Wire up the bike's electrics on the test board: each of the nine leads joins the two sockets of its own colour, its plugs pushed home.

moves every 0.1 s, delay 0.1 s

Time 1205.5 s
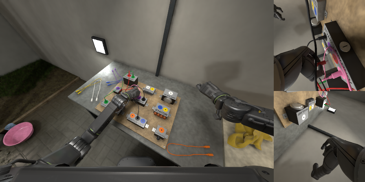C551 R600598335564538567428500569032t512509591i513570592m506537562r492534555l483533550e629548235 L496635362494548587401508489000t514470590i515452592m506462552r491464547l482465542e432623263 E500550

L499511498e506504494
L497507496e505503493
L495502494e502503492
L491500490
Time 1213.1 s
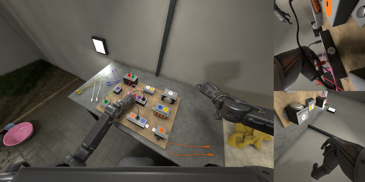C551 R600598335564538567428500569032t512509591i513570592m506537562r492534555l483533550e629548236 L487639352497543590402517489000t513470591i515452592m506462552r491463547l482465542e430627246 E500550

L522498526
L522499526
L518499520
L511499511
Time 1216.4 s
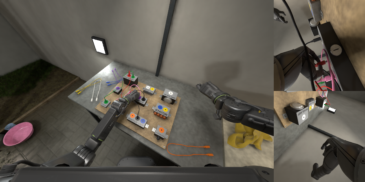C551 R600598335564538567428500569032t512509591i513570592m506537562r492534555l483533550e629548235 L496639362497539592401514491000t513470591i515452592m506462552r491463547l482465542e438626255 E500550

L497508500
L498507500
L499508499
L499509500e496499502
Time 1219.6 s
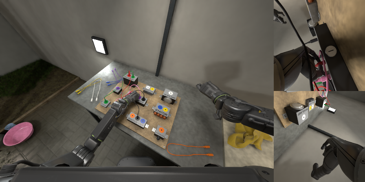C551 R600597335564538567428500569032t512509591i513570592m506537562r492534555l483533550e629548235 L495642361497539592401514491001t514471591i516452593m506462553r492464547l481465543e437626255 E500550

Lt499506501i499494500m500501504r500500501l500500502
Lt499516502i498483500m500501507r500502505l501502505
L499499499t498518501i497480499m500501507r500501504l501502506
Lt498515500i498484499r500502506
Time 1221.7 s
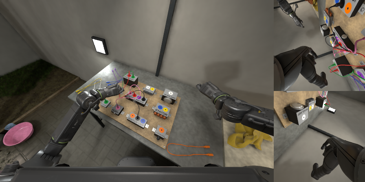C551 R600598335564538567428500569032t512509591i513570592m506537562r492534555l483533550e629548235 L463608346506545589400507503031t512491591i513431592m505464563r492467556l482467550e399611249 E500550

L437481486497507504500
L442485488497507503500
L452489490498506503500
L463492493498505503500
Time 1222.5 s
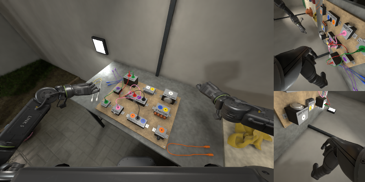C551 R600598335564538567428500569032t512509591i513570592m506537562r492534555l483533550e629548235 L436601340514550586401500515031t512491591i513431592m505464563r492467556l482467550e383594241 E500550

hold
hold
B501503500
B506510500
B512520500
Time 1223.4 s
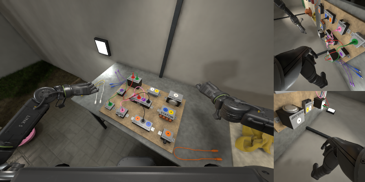C551 R599598336564538567428500569032t512509591i513570592m506537562r492534555l483533550e626548238 L435601341513550586401500515031t512491591i513431592m505464563r492467556l482467550e379594243 E500550

B533556499
B534558500
L500499499 B533556500
B531553500
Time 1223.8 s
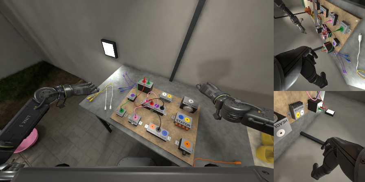C551 R600598335564538567428500569032t512509591i513570592m506537562r492534555l483533550e626548237 L435601340514550586401500516031t512491591i513431592m505464563r492467556l482467550e380594242 E500550

B528547499
B523540499
B518531500
B512521500
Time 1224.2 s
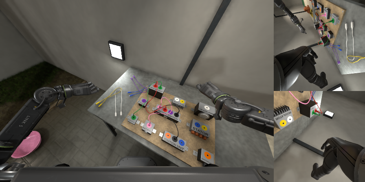C551 R600597335564538567428500569032t512509591i513570592m506537562r492534555l483533550e629548235 L436602340514550585401501516031t512491591i513431592m505464563r492467556l482467550e383594240 E500550

B506509500
hold
hold
hold
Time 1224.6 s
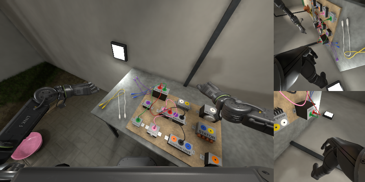C551 R600597335564538567428500569032t512509591i513570592m506537562r492534555l483533550e630548235 L436601340514550586401500516031t512491591i513431592m505464563r492467556l482467550e383594240 E500550

hold
hold
L494494495t501497499i501504500
L491488488500501500500t501491499i501509500
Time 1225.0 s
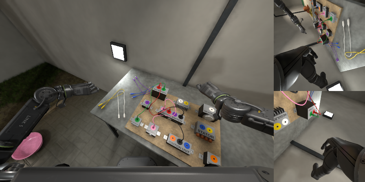C551 R600598335564538567428500569032t512509591i513570592m506537562r492534555l483533550e630548235 L435601340514550585401501516031t512491591i513431592m505464563r492467556l482467550e383594240 E500550

L483487476t501489499i501511500
L475491468500502500500t501488500i501512500
L469499463500502500500i501505500
L468506463500502500500i501505500
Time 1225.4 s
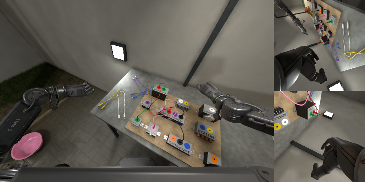C551 R600598335564538567428500569032t512509591i513570592m506537562r492534555l483533550e629548235 L429598333515550585401500517013t514479591i514443592m505464563r492467556l482467550e382593231 E500550

L473511469t501497500
L480512477500501500500t500505499i501504499
L488509486t500499497i501509496m500500498r500499498l500500499
Lt500499500i499500500m499500500r500499500l501500500
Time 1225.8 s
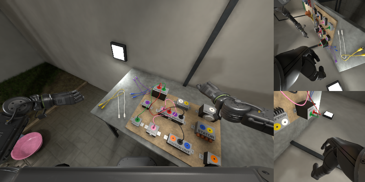C551 R600598336564538567428500569032t512509591i513570592m506537562r492534555l483533550e629548236 L421601324516550585402501519009t514477590i515447591m506464562r492467555l482467550e386597222 E500550

Lt500495499i500503499m500500499r500500499
Lt500501501i499496502m500500501r500500501l500500501
Lt500500501
Lt500500501
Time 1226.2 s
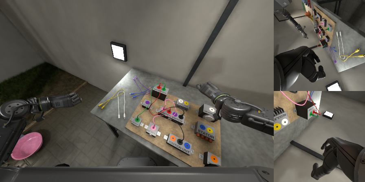C551 R600598336564538567428500569032t512509591i513570592m506537562r492534555l483533550e629548236 L420602323517550585402501519006t514475590i515448591m505464562r492466555l482467550e386597221 E500550

hold
Li500499500
L501500499
L502500499
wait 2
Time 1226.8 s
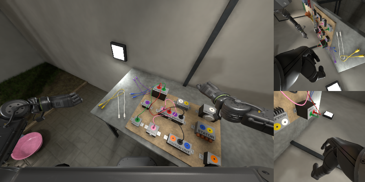C551 R600598336564538567428500569032t512509591i513570592m506537562r492534555l483533550e629548236 L421602323517550585402501519006t514474591i515447592m505464562r492466555l482467550e386597221 E500550

hold
R500494499t500503500i500497500
R500488498t501508499i501492500
R500480498t502512499i502489500
R500475498i502488500
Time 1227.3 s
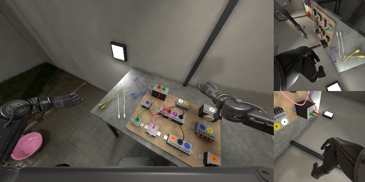C551 R600596335564538567428500569025t513513591i513565592m506537562r492534555l483533550e629547235 L421602323517550585402501519006t514474591i515447592m505464562r492466555l482467550e386597221 E500550

R500476499t501508500i500495500
R500480499i500495500
R500488499t500504500i500496500
Rt500499500i501497499 L500499499
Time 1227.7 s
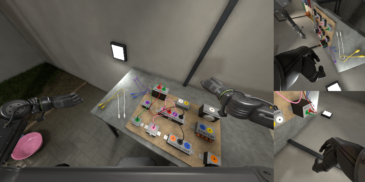C551 R600588335564538567428500569011t514523591i514556592m506537562r492534555l483533550e629544233 L421602323517550585402501519006t514474591i515447592m505464562r492466555l482467550e386597221 E500550

Rt500501498i501491497m500500499r500500499l500500499
Rt500501500i500499500m499500500r499500500l500499500
Rt500503499i500497499
Rt500501501i499504501m500500501r500500501
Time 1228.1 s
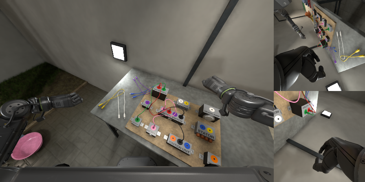C551 R600588335564538567428500569007t514524590i515550591m505537562r492534555l482533550e629544233 L421602323517550585402501519006t514474591i515447592m505464562r492466555l482467550e386597221 E500550

R499500500
R495501504501498504500
R486503511502496510500
R475506521504492519500
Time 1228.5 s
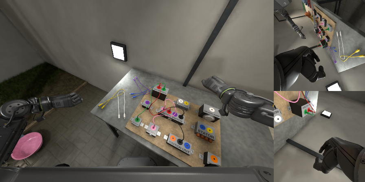C551 R599588336562539568427498568007t514525591i515553591m505537562r492533556l482532550e629545234 L421602323517550585402501519006t514474591i515447592m505464562r492466555l482467550e386597221 E500550

R461508531504487527500
R444509538504482535500
R426507542502476541500e494544546
R407504543498470545500e487545558
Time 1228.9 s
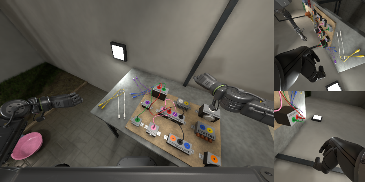C551 R585591347537552577423472557007t514525591i515554591m505537562r492534556l482532550e629557244 L421602323517550585402501519006t514474591i515447592m505464562r492466555l482467550e386597221 E500550

R388499538493463545500e478542570
R373495528487457543500
R362492514480451537500e456525587
R359489497474447528500e445513589
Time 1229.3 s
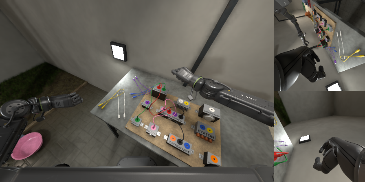C551 R547592359476563574428437530008t514525591i515554591m505537562r492534556l482532550e620569268 L421602323516550585402500519006t514474591i515447592m505464562r492466555l482467550e386597221 E500550

R363491480469445515500e435499588
R375495465465446502500e426488582
R392499456464450489500e421474573
R412501452466456477500e419465561
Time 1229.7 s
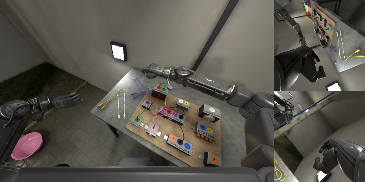C551 R501590352433571521429431510008t514525591i515554591m505537562r492534556l482532550e598567295 L421602323516550585402501519006t514474591i515447592m505464562r492466555l482467550e386597220 E500550

R433503454470464467500e420460548
R452504459475472461500e422459536
R468503467481480460500e428461525
R481501475487487462500e438465516
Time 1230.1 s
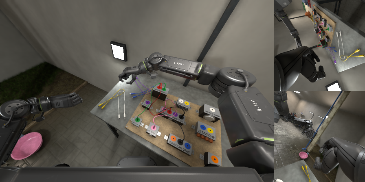C551 R480592336464588470408461495008t514525591i515554591m505537563r492534556l482532550e573554309 L421602322517550585402501519006t514474591i515447592m505464562r492466555l482467550e386597220 E500550

R489499482492492467500e451472508
R495498488495496475500
R498498493498498484500
R500498496499499492500
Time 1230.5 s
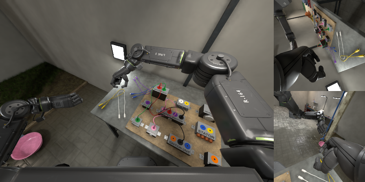C551 R477592330500591459401495489008t514525591i515554591m505537563r492534556l482532550e560546311 L421602322517550585402501519006t514474591i515447592m505464562r492466555l482467550e387597220 E500550

hold
R501499499500500499500
hold
hold
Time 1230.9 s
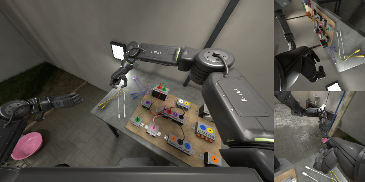C551 R477592330505591458401500488008t514525591i515554591m505537563r492534556l482532550e559545311 L421602322517550585402501519006t514474591i515447592m505464562r492466555l482467550e386597220 E500550

hold
hold
R502500498
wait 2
R502499498
hold
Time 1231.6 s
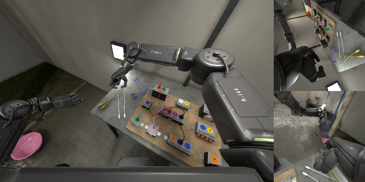C551 R477592329505591458401500488008t514525591i515554591m505537563r492534556l482532550e559545311 L421602322517550585402501519006t514474591i515447592m505464562r492466555l482467550e386597220 E500550

hold
R501501499
R501508499
R501518499
R502532499
R502543499
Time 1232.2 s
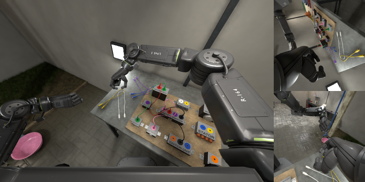C551 R477595329505591458401500488008t514525591i515554591m505537562r492534556l482532550e559548311 L421602322517550585402501519006t514474591i515447592m505464562r492466555l482467550e386597220 E500550

R502554499
R501562498
R501568498
R501569498501500500500
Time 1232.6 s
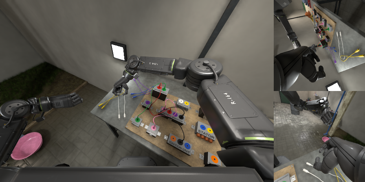C551 R477613329505591458401500488008t514525591i515554591m505537562r492534556l482532550e557559311 L421602322517550585402501519006t514474591i515447592m505464562r492466555l482467550e386597220 E500550

R501569499
R501568498
R501563498
R502555498
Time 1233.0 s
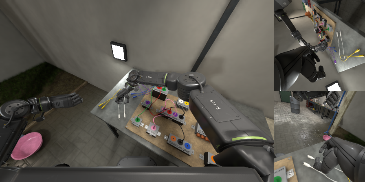C551 R477636329505591458401500488008t514525591i515554591m505537563r492534556l482532550e551573309 L421602322517550585402501519006t514474591i515447592m505464562r492466555l482467550e386597220 E500550

R502543499
R502531499
R501518499
hold
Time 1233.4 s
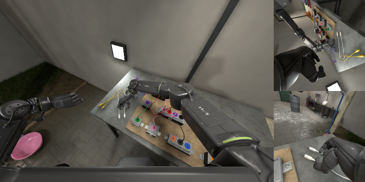C551 R478651329505591458401500488008t514525591i515554591m505537563r492534556l482532550e546581306 L421602322517550585402501519006t514474591i515447592m505464562r492466555l482467550e387597220 E500550

hold
hold
hold
R501502493501500500500
R502506487
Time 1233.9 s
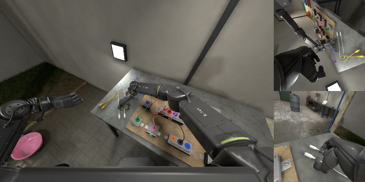C551 R478652329505591459401500488008t514525591i515554591m505537563r492534556l482532550e546581306 L421602322517550585402501519006t514474591i515447592m505464562r492466555l482467550e387597220 E500550

R502511482502499500500
R502514482
R502515486
R502514491
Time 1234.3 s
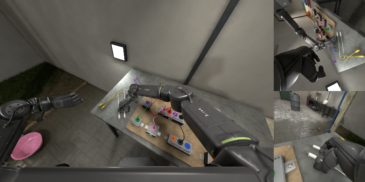C551 R478656324506592460401500487008t514525591i515554591m505537562r492534556l482532550e549582306 L421602322517550585402501519006t514474591i515447592m505464562r492466555l482467550e386597220 E500550

R501513495
R501510497
R501506498
hold
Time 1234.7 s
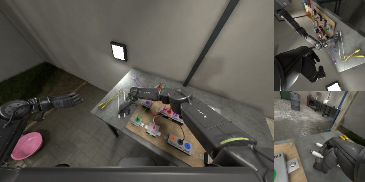C551 R478660323506592460401500487008t514525591i515554591m505537563r492534556l482532550e548585304 L421602323517550585402501519006t514474591i515447592m505464562r492466555l482467550e387597220 E500550

hold
hold
Rt500503500i500498500
Rt500505500i500496501
Ri500495500
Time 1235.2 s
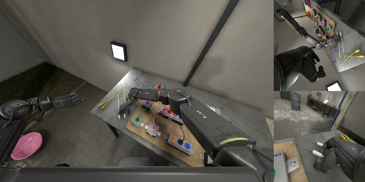C551 R478661323506592460401500487005t514527591i515552592m505537562r492534556l482532550e548585304 L421602323517550585402501519006t514474591i515447592m505464562r492466555l482467550e386597220 E500550

Ri501495500
Rt501500499i501497499
Rt502507495i502492495m500500498r500500498l500501499
Rt502513491i502487491m500500497l500500498
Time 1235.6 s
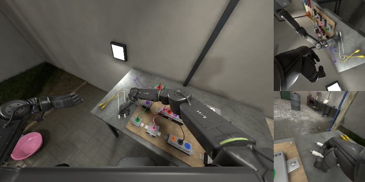C551 R478661323506592460401500487002t515529590i516549592m505537562r492534555l482533550e548585304 L421602323517550585402501519006t514474591i515447592m505464562r492466555l482467550e387597220 E500550

Rt502515491i503486491r500500497l501500498
Rt502515492i502486491m500500497l501500498
Ri501486492m500500497r500500498l501500498
Rr500500498l500500498
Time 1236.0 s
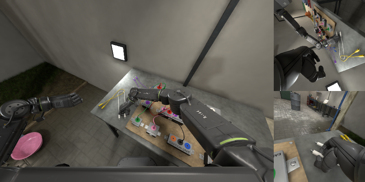C551 R478661323506592460401500487000t515530589i515548591m505537558r492533552l483533547e548585304 L421602323517550585402501519006t514474591i515447592m505464562r492466555l482467550e387597220 E500550

Rm500500497r500500498l500500498
hold
R501497499m500500498r500500498l500500498
R501493499m500500498r500500498
R501484499
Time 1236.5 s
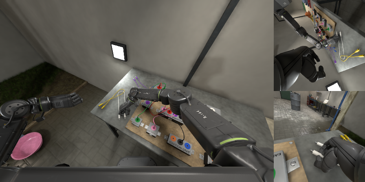C551 R478660323506592460401500487000t515530589i515548591m505537555r492533550l482533545e548585305 L421602322517550585402501519006t514474591i515447592m505464562r492466555l482467550e387597220 E500550

R501476499
R501473499m500501499r500501499l500501499
R501475499
R501483499
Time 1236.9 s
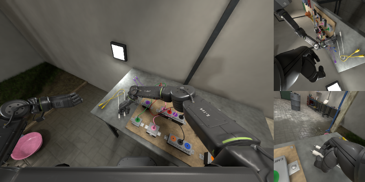C551 R478653323506592461401501487000t515530589i515548591m505537553r492534549l482533544e552579307 L421602322517550585402501519006t514474591i515447592m505464562r492466555l482467550e386597220 E500550

R501490499
R501496499r499501499l500501499
hold
hold
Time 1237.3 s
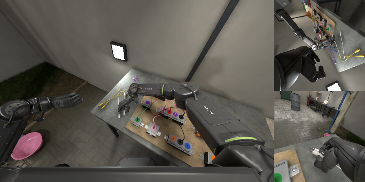C551 R478650323506592461401501487000t515530589i515548591m505538553r492535547l482534543e553578307 L421602322517550585402501519006t514474591i515447592m505464562r492466555l482467550e386597220 E500550

R501490499 L503494504
R501479499 L507489510
R501465499r500501499 L516488521500499501500
R501453499 L524490530500498501500
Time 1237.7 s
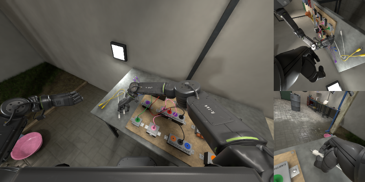C551 R478645323506592461401500487000t515530589i515548591m505538553r491535547l482535543e555575309 L423600326516550585402500519006t514474591i515447592m505464562r492466555l482467550e385595224 E500550

R501442499 L530497535e489488541
R501433499 L531503535500498501500e494493541
R501428499500500501500 L526507529e499499534
R501426498501500501500 L520509521e502502525
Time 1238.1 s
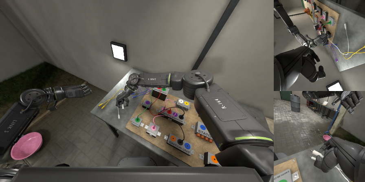C551 R478625323505592461401500487000t515530589i515548591m505538553r491536547l482535542e560562311 L432600337514551585401500516006t514474591i515447592m505464562r492466555l482467550e382592236 E500550

R502426498502499501500 L512506511501499500500
R502426497503499501500
R502425498505499501500
R502426498506499501500
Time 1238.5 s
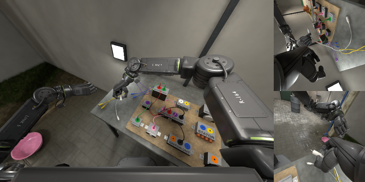C551 R478601323505593465401500487000t515530589i515548591m505538553r491536547l482535542e564547310 L435602340513550586401499516006t514474591i515447592m505464562r492466555l482467550e382593240 E500550

R502425498506499501500
R503426498507499501500
R504426498508499501500
R504426498509499502500
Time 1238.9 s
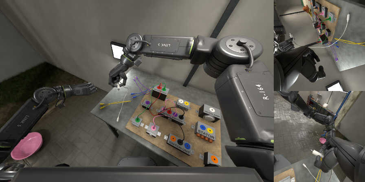C551 R479576323504596473401500486000t515530589i515548591m505538553r491536547l482535542e566533308 L435602340513550586401500516006t514474591i515447592m505464562r492466555l482467550e382593240 E500550

R505426498511499502500
R506426498513498502500
R507426498515498502500
R508427498517498503500e502459478
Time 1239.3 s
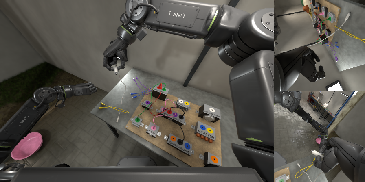C551 R480552324502599486401500484000t515530589i515548591m505538553r491536547l482535542e567520303 L435602340513550586401500516006t514474591i515447592m505464562r492466555l482467550e382593240 E500550

R509429498520498504500e504458474
R511432498522497505500e507461473
R512439498524497505500e510469475
R514448498524497505500
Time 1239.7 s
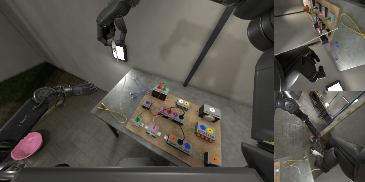C551 R483529325497599510402499481000t515530589i515548591m505538553r491536547l482535542e570507294 L435602340513550586401500516006t514474591i515447592m505464562r492466555l482467550e382593240 E500550

R515458499525497505500
R515464500525497506500
R516470500525497506500
R517475501524497506500
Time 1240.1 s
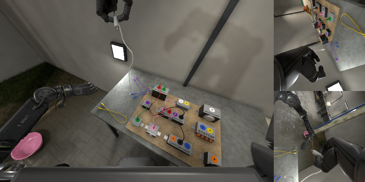C551 R487516326490592537403499478000t515530589i515548591m505538553r491536547l482535542e576502288 L435602341513550586401500516006t514474591i515447592m505464562r492466555l482467550e382593240 E500550

R518480501524497506500
R519484501524497507500
R521487502525497507500e532510489
R523489503525497507500e533514490
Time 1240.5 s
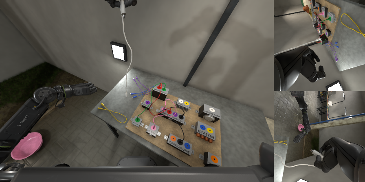C551 R492510327482578561403498474000t515530589i515548591m505538553r491536547l482535542e586503283 L434602341513550586401500516006t514474591i515447592m505464562r492466555l482467550e382593240 E500550

R526490504524498507500
R529492505524497507500
R534492507524497508500
R540493509524497508500
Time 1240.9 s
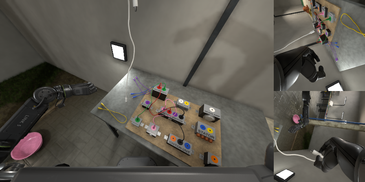C551 R501506330475556579405498470000t515530589i515548591m505538553r491536547l482535542e598508279 L434602341513550586401500516006t514474591i515447592m505464562r492466555l482467550e382593240 E500550

R545492511521498507500
R548492513518498506500
R545491513512499504500 L501500499
R539492511507499502500
